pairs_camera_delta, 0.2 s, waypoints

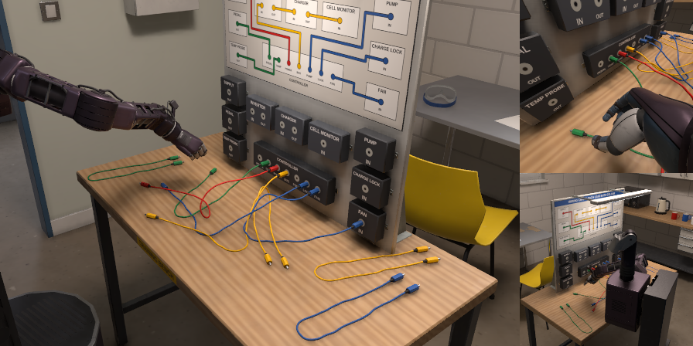R -198 -70 1593, 12 38 92, 87 40 -28, 15, tips 13 20 104, 12 59 105, 6 36 62, -8 34 55, -18 33 50. Base. Camera 1568, 0 -89 -45

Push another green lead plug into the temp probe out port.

position x=+12 y=+32 z=+35 rotation rx=-2.3 ry=+0.3 rz=-6.5 grip=-1 thumb thumb_x=+0 thumb_y=-1 thumb_z=+0 index index_x=+0 index_y=+0 index_z=+0 middle middle_x=+0 middle_y=+0 middle_z=-1 ring ring_x=+0 ring_y=+0 ring_z=+0 little little_x=+0 little_y=+0 little_z=-1 | base forward=+0 left=+0 turn_left=+0.0
